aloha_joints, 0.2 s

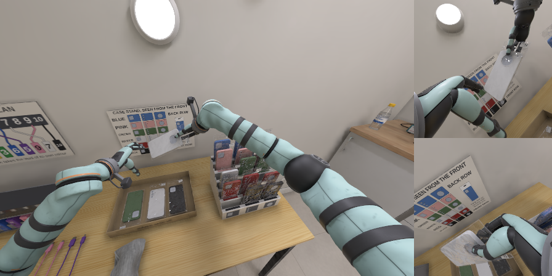R joints 85 13 -50 63 90 -76 134, 561 174 357, -12 88 -46, 74 -23 -63, 6, tips 12 25 105, 21 44 106, 5 44 106. L joints 9 48 4 139 47 -84 71, 451 300 317, 54 -12 -83, -84 -14 -52, 81, tips 13 11 103, 18 -88 105, 3 -89 105. Torso joints 326. Base. Head 6 32. Camera 108 11 674, 82 9 -57, 11 -99 0
[0.152, 0.842, 0.073, 2.431, 0.825, -1.465, 1.237, 1.00, 0.013, 0.011, 0.103, 0.018, -0.088, 0.105, 0.003, -0.089, 0.105, 1.475, 0.223, -0.874, 1.107, 1.565, -1.325, 2.343, 0.08, 0.012, 0.025, 0.105, 0.021, 0.044, 0.106, 0.005, 0.044, 0.106, 0.326, 0.000, 0.000, 0.000, 0.106, 0.557]

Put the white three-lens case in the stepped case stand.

[0.080, 0.907, 0.074, 2.364, 0.893, -1.253, 1.029, 1.00, 0.013, 0.011, 0.103, 0.018, -0.088, 0.105, 0.003, -0.089, 0.105, 1.514, 0.331, -0.850, 1.184, 1.658, -1.431, 2.263, 0.00, 0.014, 0.040, 0.100, 0.019, 0.037, 0.103, 0.004, 0.038, 0.103, 0.326, 0.000, 0.000, 0.000, 0.106, 0.559]
